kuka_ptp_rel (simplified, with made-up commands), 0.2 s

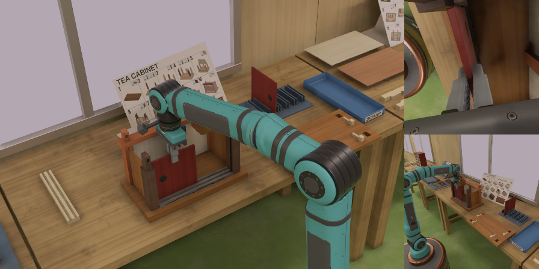R joints -22 -1 99 0 82 102, 611 218 977, 0 0 -100, 99 16 0, 6. Base. Camera -668 596 2042, 75 -28 -59, -38 -92 -5

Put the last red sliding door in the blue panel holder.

PTP_REL {A1 1.13, A2 -0.06, A3 -2.37, A4 0.06, A5 2.48, A6 -3.46}
GRIP(0.4)
